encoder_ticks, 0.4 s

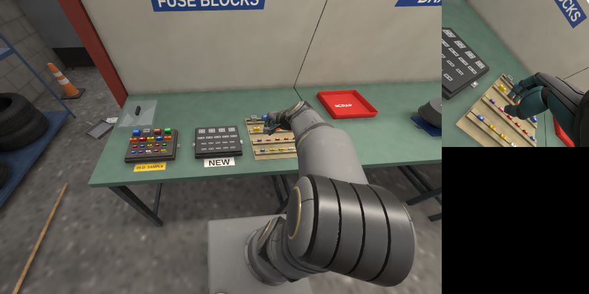R joints 43 -13 23 127 39 28 -47, 448 -72 148, 10 0 -99, 99 0 10, 14, tips 13 26 105, 20 53 106, 5 53 105. Torso joints 508. Base. Camera 14 152 609, 62 -5 -78, -8 -100 0
2541,1906,2313,3494,2491,2368,1509,14,13,26,105,20,53,106,5,53,105,508,0,0,2048

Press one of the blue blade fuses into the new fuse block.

2580,1904,2348,3499,2516,2367,1487,14,12,26,104,20,52,105,5,52,105,484,0,0,2048
